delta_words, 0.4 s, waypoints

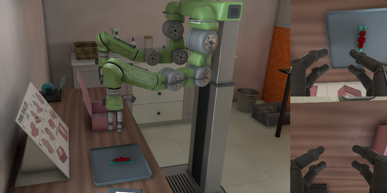R -244 524 1623, -3 100 -1, 25 0 -97, 55, tips 18 -36 146, 18 35 147, -18 36 146, -18 -35 147. L -121 546 1049, -1 100 1, 17 1 -98, 42, tips 18 29 147, 18 -29 146, -18 -28 146, -18 29 146. Base. Camera 1475, 1 36 93, 100 -2 0

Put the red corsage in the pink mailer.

R right 0 tipaway 0 open 1t500500500i500500500m500500500r500500500 L right 17 down 44 near 73 cw 1 tipright 1 open 1t500500500i500500500m500500500r500500500 B500500500
